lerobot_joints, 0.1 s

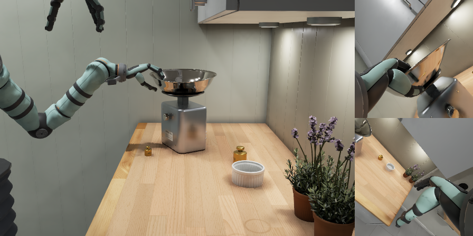R joints 129 55 -76 108 -119 110 -134, 402 -47 421, 0 0 -100, 100 0 0, 81, tips 13 -10 103, 18 89 104, 3 90 105. L joints 15 34 23 117 41 -61 31, 532 444 233, 74 7 -67, -65 -19 -73, 26, tips 13 -20 105, 18 -59 105, 3 -58 105. Torso joints 317. Camera 613 -750 413, -1 97 -24, 100 1 0
{"right_j1.pos": 128.8, "right_j2.pos": 55.4, "right_j3.pos": -75.7, "right_j4.pos": 107.7, "right_j5.pos": -119.2, "right_j6.pos": 110.2, "right_j7.pos": -134.5, "right_grip.pos": 100, "right_thumb_x.pos": 12.6, "right_thumb_y.pos": -10.3, "right_thumb_z.pos": 103.3, "right_index_x.pos": 17.8, "right_index_y.pos": 89.0, "right_index_z.pos": 104.3, "right_middle_x.pos": 3.4, "right_middle_y.pos": 89.6, "right_middle_z.pos": 105.3, "left_j1.pos": 15.0, "left_j2.pos": 33.5, "left_j3.pos": 23.3, "left_j4.pos": 116.7, "left_j5.pos": 40.5, "left_j6.pos": -61.0, "left_j7.pos": 31.4, "left_grip.pos": 32, "left_thumb_x.pos": 12.8, "left_thumb_y.pos": -19.6, "left_thumb_z.pos": 104.5, "left_index_x.pos": 18.0, "left_index_y.pos": -58.5, "left_index_z.pos": 105.1, "left_middle_x.pos": 3.3, "left_middle_y.pos": -58.3, "left_middle_z.pos": 105.1, "t1.pos": 317.2}

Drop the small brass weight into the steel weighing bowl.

{"right_j1.pos": 128.8, "right_j2.pos": 55.5, "right_j3.pos": -75.7, "right_j4.pos": 107.7, "right_j5.pos": -119.2, "right_j6.pos": 110.2, "right_j7.pos": -134.5, "right_grip.pos": 100, "right_thumb_x.pos": 12.6, "right_thumb_y.pos": -10.3, "right_thumb_z.pos": 103.3, "right_index_x.pos": 17.8, "right_index_y.pos": 89.0, "right_index_z.pos": 104.3, "right_middle_x.pos": 3.4, "right_middle_y.pos": 89.6, "right_middle_z.pos": 105.3, "left_j1.pos": 14.9, "left_j2.pos": 35.1, "left_j3.pos": 24.8, "left_j4.pos": 121.0, "left_j5.pos": 43.3, "left_j6.pos": -66.6, "left_j7.pos": 34.9, "left_grip.pos": 32, "left_thumb_x.pos": 12.7, "left_thumb_y.pos": -20.1, "left_thumb_z.pos": 104.7, "left_index_x.pos": 18.1, "left_index_y.pos": -58.6, "left_index_z.pos": 105.1, "left_middle_x.pos": 3.7, "left_middle_y.pos": -58.3, "left_middle_z.pos": 105.1, "t1.pos": 317.2}
